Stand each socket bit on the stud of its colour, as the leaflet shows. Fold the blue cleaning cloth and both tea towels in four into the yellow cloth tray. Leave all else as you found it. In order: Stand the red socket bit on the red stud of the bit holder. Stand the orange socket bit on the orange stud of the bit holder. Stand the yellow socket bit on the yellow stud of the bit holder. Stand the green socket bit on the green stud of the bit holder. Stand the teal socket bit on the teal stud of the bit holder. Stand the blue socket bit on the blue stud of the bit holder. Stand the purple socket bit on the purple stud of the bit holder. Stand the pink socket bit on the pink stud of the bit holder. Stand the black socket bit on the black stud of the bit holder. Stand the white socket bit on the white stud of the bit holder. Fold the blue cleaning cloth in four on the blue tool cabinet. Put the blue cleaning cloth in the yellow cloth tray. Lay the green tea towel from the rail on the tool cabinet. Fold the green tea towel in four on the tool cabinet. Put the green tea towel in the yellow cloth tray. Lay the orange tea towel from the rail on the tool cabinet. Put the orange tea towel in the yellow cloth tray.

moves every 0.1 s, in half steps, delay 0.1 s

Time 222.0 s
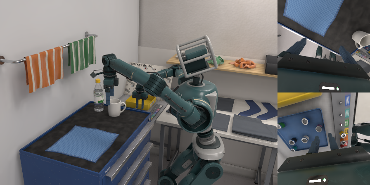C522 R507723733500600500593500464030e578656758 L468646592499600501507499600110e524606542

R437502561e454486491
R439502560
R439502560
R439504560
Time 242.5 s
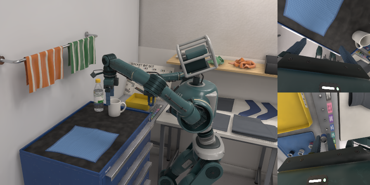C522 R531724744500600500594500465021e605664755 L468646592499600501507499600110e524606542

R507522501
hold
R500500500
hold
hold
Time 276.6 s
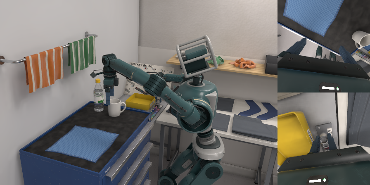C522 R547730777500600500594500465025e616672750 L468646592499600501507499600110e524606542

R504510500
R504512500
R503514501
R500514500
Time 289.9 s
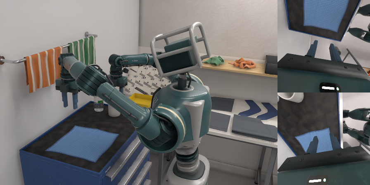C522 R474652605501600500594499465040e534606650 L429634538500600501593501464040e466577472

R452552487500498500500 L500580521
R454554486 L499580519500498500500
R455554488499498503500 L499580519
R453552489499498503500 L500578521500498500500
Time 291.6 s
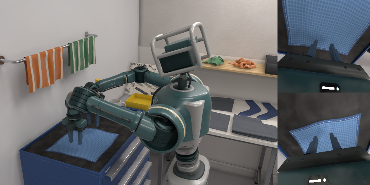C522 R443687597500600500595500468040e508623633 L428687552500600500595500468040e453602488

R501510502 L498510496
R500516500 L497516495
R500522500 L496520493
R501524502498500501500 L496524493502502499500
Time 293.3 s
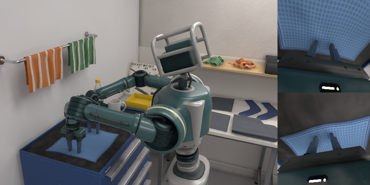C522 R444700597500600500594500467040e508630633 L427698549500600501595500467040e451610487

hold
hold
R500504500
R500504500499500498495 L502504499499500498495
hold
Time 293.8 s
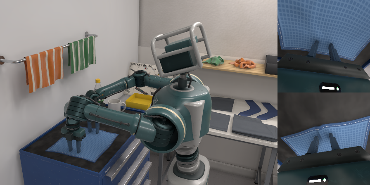C522 R443700597500600500594500467035e508630633 L427698549500600501595501467035e451610486

R500504500500500500500
hold
hold
hold
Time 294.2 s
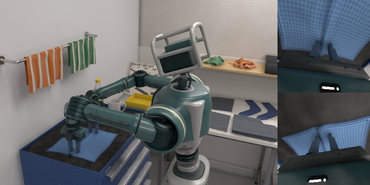C522 R443700597500600500594500467030e508630633 L427698549500600501595500467030e451610486

hold
hold
hold
hold
hold
hold
hold
hold
hold
hold
hold
hold
hold
hold
hold
hold
hold
hold
hold
hold
hold
hold
hold
hold
hold
hold
hold
hold
hold
hold
hold
hold
hold
hold
hold
hold
hold
hold
hold
hold
hold
hold
hold
hold
R500504500500500500495 L500504500500502500495
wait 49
R500504500500500500495 L500504500497500499495
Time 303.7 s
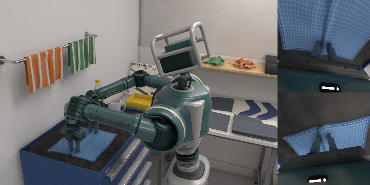C522 R443700597500600500594500467025e508630633 L427698549500600501594501467025e451610486

hold
hold
hold
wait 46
R500504500499500498495 L502504499500500500495
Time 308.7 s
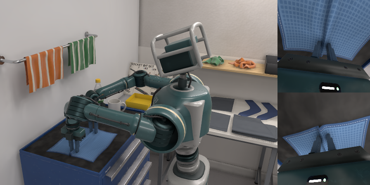C522 R443700597499600500594500467020e508630633 L427698549500600500594500467021e451610487

hold
R500504500500500500500
L499504498499500498497
hold
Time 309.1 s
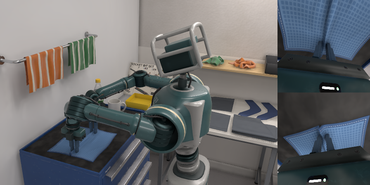C522 R443700597500600500594500467015e508630633 L427698549500600500594500467013e451610487

hold
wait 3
L500504500500498500503
hold
L499504498500500500500
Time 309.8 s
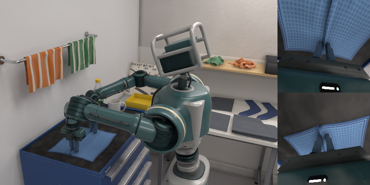C522 R443700597500600500594500467015e508630633 L427698549500600501594500467016e451610487

L499504498500500500497
hold
hold
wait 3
L502504499499500498503
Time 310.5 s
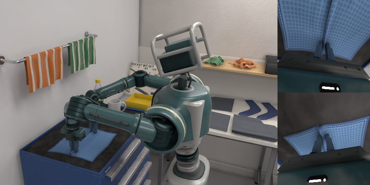C522 R443700597500600500594500467015e508630633 L427698549500600501594501467013e451610486

hold
L500504500500500500497
hold
hold
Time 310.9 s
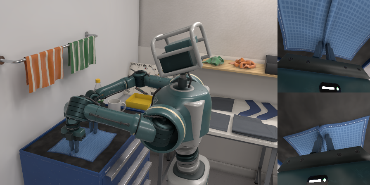C522 R443700597500600500594500467015e508630633 L427698549500600501594500467013e451610486

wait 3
L502504499499500498503
hold
hold
L500504500498500501497
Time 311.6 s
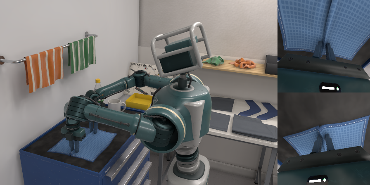C522 R443700597500600500594500467015e508630633 L427698549500600501594500467016e451610486

hold
hold
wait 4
L500504500500500500503
hold
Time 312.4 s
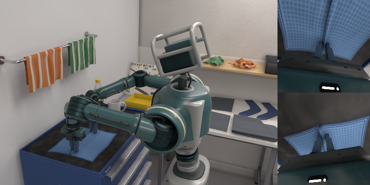C522 R443700597500600500594500467015e508630633 L427698549500600500595500467013e451610487

hold
L499504498499502498497
hold
L502504499500500500500
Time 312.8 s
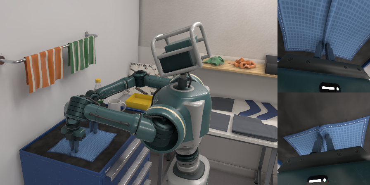C522 R443700597500600500594500467015e508630633 L427698549500600500594500467013e451610487

hold
hold
hold
L500504500499500498503
hold
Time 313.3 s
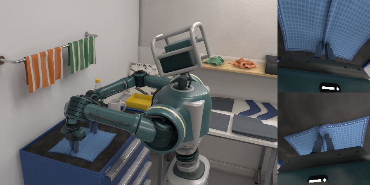C522 R443700597500600500594500467015e508630633 L427698549500600501594501467013e451610486

hold
L500504500500500500497
hold
hold
R500504500500500500495 L501504497500500500497
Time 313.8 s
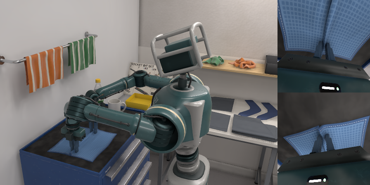C522 R443700597500600500594500467015e508630633 L427698549500600501594500467013e451610486

hold
hold
L500504500
hold
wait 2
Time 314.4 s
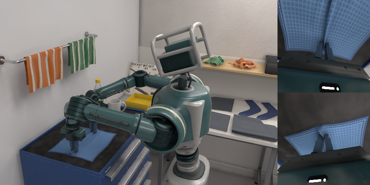C522 R443700597499600500594500467010e508630633 L427698549500600501594501467009e451610486

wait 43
R500504500499500498497 L500504500499500498497
hold
R500504500500500500500
L502504499500500500505
hold
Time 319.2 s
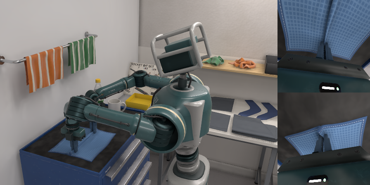C522 R443700597500600499594500467005e508630633 L427698549500600501594500467003e451610486

L499504498498500501497
R501504502500500500495
hold
hold
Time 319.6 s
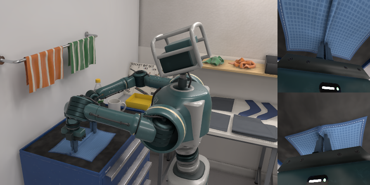C522 R443700597499600499595500467005e508630633 L427698549500600500594501467002e451610486

hold
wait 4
R500496500 L500494500
R500486500 L500484500
R500472500 L500472500
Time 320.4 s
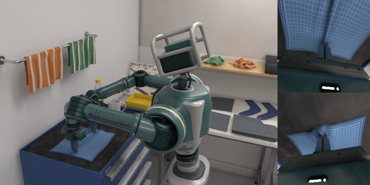C522 R444699597500600499595500467002e508630633 L427698549500600500594500467002e451610486

R501462502502500499500 L500464500
R501458502 L500460500499500498500
R498460501 L499460498
R496462502501502497500 L496460500
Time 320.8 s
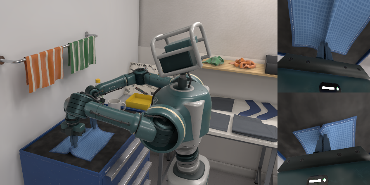C522 R444692597500600500594500467002e508626633 L427691549500600500594500467002e452606485

R496460502 L496462500
R492462502 L492462502
R488462504 L488462504
R488464504 L487462505
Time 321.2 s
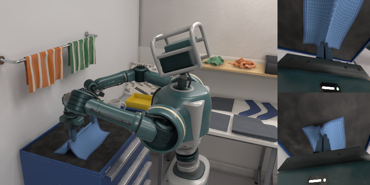C522 R442683598501600500594499466002e508622633 L426682549500600500594500467002e453602484

R487462505e494474489 L487462505
R487462505 L486464503
R487464505 L486464503
R487464505 L485464506
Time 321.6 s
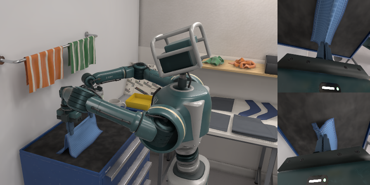C522 R440675599501600500594499466002e507617631 L423673550501600500594499467002e454600485

R487464505 L485466506
R488472504 L488472504
R490480503 L492478502
R496490502
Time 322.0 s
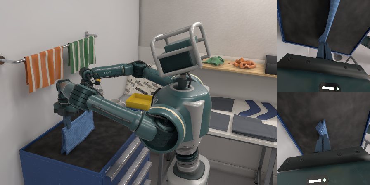C522 R437667600501600500594499466002e505614628 L420666551501600500594499467002e454598486

L498498501
hold
hold
R500500500
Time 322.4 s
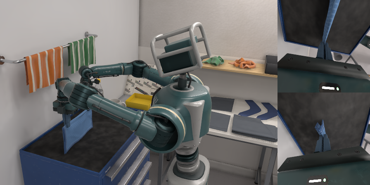C522 R436666600501600500594499466002e505614628 L420665552501600500594500467002e455598487

hold
hold
hold
hold
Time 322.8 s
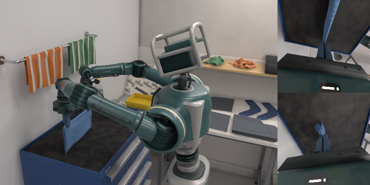C522 R436666600501600500594499466002e505613628 L420665552500600500594500467002e455598487

hold
hold
hold
hold
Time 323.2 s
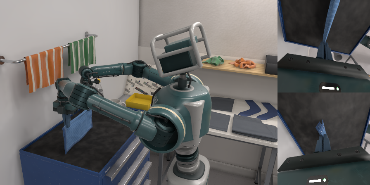C522 R436666600501600500594499466002e505614628 L420665552501600500594500467002e455598487

hold
hold
hold
hold
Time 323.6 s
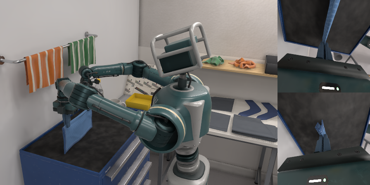C522 R436666600501600500594499466002e505614628 L420665552501600500594500467002e455598487

R506502499 L507504496
R513508495 L513508495
R521512493498498501500 L521512493
R526516493 L527514490
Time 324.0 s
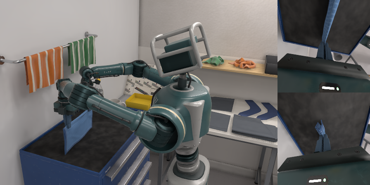C522 R438667599501600500594499466002e506614629 L421666551500600500594500467002e455597486

R528518492 L528516489
R529520491500500500500 L527518490500498500500
R527520490 L527522490
R525522491 L527522490
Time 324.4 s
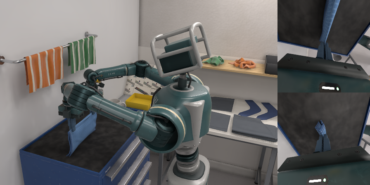C522 R444671597500600500595500467002e509615633 L427669549500600500594500467002e455596482

R525524491 L525522491
R526522493 L525522491
R525522491 L525524491e502494495
R525524491 L525524491
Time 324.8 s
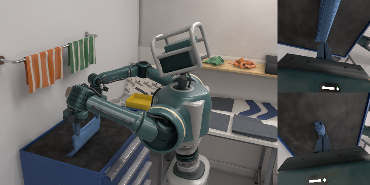C522 R449676595500600500594500467002e512617636 L433674547500600500595500468002e455596479

R526524493 L525522491
R525524491 L525522491
R525522491 L525522491
R525522491 L525524491
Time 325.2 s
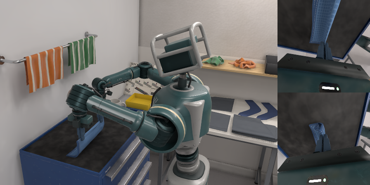C522 R455681593500600500595500467002e514619639 L438680545500600500595500467002e455596478

R525522491 L527522490
R526524493 L525522491
R526524493 L525522491
R525524491 L525524491
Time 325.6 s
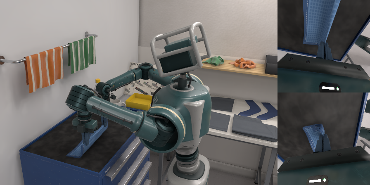C522 R460686591500600500595500467002e516621641 L444685543500600500595500468002e454596477

R523522492 L525524491
R525522491 L527522490
R527524490 L527522490500502500500
R526522493 L525522491
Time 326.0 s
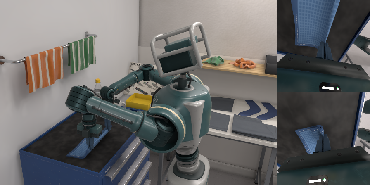C522 R466691589500600500594500467002e517623642 L449690541500600500595500468002e454597477

R526520493 L525522491
R525520491 L527520490
R521518493 L523516492
R515512494 L515512494
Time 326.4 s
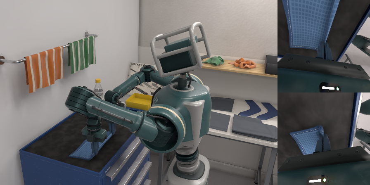C522 R471696587500600500595500467002e519625644 L455695539500600500594500467002e454598478

R508506498
L502500499
hold
L500500500
R500500500500500500510 L500500500500500500510
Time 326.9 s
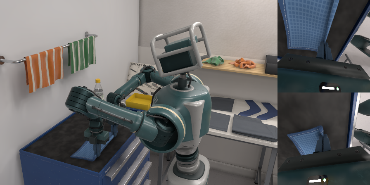C522 R473698587500600499595500467002e519626644 L457696539500600500594500467002e454598478

R504500498 L504500498500500500509
R510498497502500499524 L509500495500500500525
R516496496 L513498495
R517496493501502502519 L518496495500500500525
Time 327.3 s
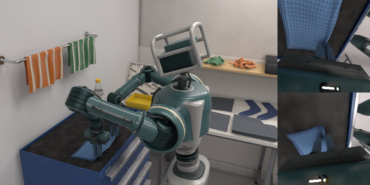C522 R474698586500600500595500467021e519626644 L458696538500600500594500467015e454597478

R517496493 L518494495
R515492494500500500500 L515492494
R510486497 L510486497
R504484500 L506482499
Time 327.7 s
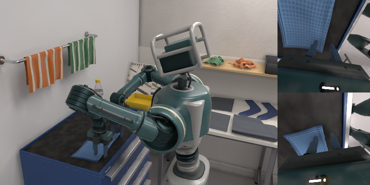C522 R478696585500600500594500467040e520625645 L461695537500600500594500467040e455596477

R504482500 L504482498
R502480499 L502480499
R499478498 L500480500
R500480500 L500480500
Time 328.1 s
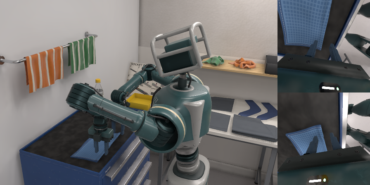C522 R479692585500600500594500467040e521624645 L462691537500600500594500467040e456593476

R502484499 L500484500
R500488500 L499486498
R494492497500492500500e495488496 L492482493501500502500
R487494493500484500500 L482474487502500504500
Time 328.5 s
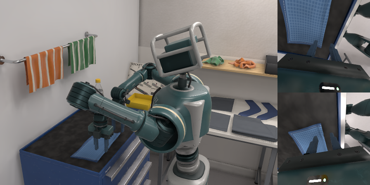C522 R479689585500600500594500467040e521622645 L462687536500600500594500467040e457592474

R481492490500476500500 L471462479503500505500e514478463
R475488488500470500503 L462450475504502507500
R473488487500466500500 L461444473502502508500
R473488487500466500500 L458444473502500508500
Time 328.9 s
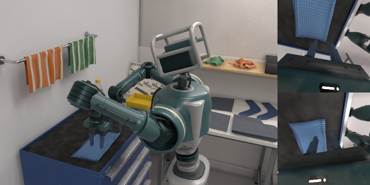C522 R475687583500600500599500483042e518620643 L457679532496600502594504466040e459588466

R473488487500466500500 L458444473502500508500
R473488487500466500500 L459444474502502508500
R475490486500466500500 L461444478502502508500
R477494487500466500503 L463442481503500510500
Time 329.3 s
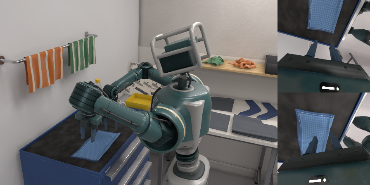C522 R469684580500600500599500510043e514619639 L448666526490599504593511466040e464585455

R480498488500468500500 L466438487506500515500
R482500487500468500500 L468434495507500521500
R483502486500466500500 L468432499509500525500
R483506486498466501500 L470432500509500525500e528480480
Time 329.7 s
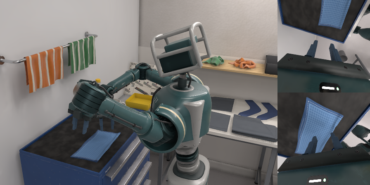C522 R464683577501600500594499535046e510620635 L440652523479597509591523466040e469582448

R483506486499466503500 L471432502508500523500e527480483
R485506485501466502500 L471430502508502523500
R485506485500468500500 L471428502509502525500e511502478
R485506485500468500503 L471430502511500524500e506506481
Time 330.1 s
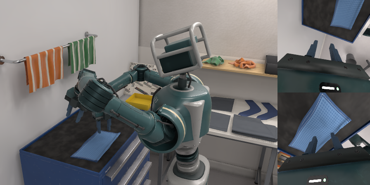C522 R461684574500600500581500558046e507621632 L434637524462591515585541467040e474579444

R486506487500466500500 L470432503510500522500
R484506488500466500500 L470428503508500523500
R484506488500466500500 L473428501508500523500
R485506485500466500500 L473428501509500525500
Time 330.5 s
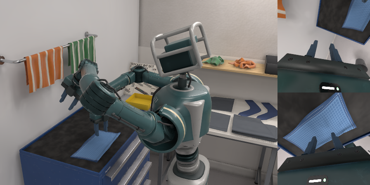C522 R457686571500600500563500577049e505622628 L427621524447582521576557471040e476579440

R485506485500466500500 L471428502509500525500
R486506487498468501500 L473430501510500522500
R488504491498476501500 L478444501508500519500
R492502493501482502500 L485460501505500513500
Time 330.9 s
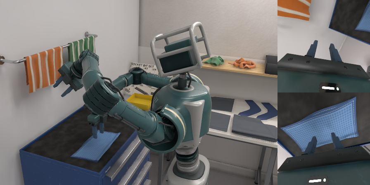C522 R454687568500600500541500591049e502623625 L421605524433569526565572475040e479578438

R495502496501490502500 L492478502502500508500
L498494501
hold
R500500500
